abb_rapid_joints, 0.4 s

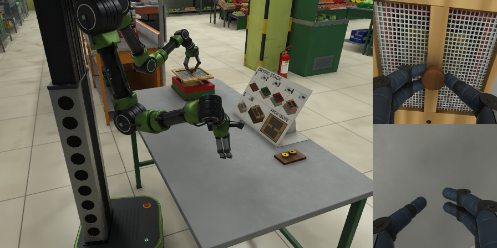R joints 35 8 107 50 -107 89, 504 -395 151, 26 0 -97, -33 -94 -9, 22, tips 0 -20 146, 12 19 146, -12 19 147. L joints 46 22 92 20 -79 151, 501 598 162, 0 0 -100, 97 24 0, 22, tips 0 19 144, 12 -20 146, -12 -18 146. Torso joints 695. Base. Camera 260 -1288 746, 9 88 -46, 99 -11 -1
T_ROB_R: MoveAbsJ [35.3,8.0,106.9,50.0,-107.4,88.5], vmax, fine, tool0;
T_ROB_R: g_MoveTo 22.4;
T_ROB_R: Set_thumb [0.0,-20.4,145.8];
T_ROB_R: Set_index [11.5,19.2,146.5];
T_ROB_R: Set_middle [-11.5,19.0,146.6];
T_ROB_L: MoveAbsJ [45.8,21.6,92.3,20.2,-79.0,150.7], vmax, fine, tool0;
T_ROB_L: g_MoveTo 21.6;
T_ROB_L: Set_thumb [0.0,19.2,144.3];
T_ROB_L: Set_index [11.5,-20.4,146.1];
T_ROB_L: Set_middle [-11.5,-18.5,145.5];
Set_torso [695.1];
Set_base [0.0,0.0,0.0];

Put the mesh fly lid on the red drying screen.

T_ROB_R: g_MoveTo 22.7;
T_ROB_R: Set_thumb [0.0,-20.2,146.1];
T_ROB_R: Set_index [11.5,19.0,146.6];
T_ROB_R: Set_middle [-11.5,19.7,146.0];
T_ROB_L: MoveAbsJ [45.0,21.3,91.9,19.0,-78.2,151.5], vmax, fine, tool0;
T_ROB_L: g_MoveTo 6.7;
T_ROB_L: Set_thumb [0.0,2.2,137.3];
T_ROB_L: Set_index [11.5,-2.4,139.1];
T_ROB_L: Set_middle [-11.5,-5.5,140.6];
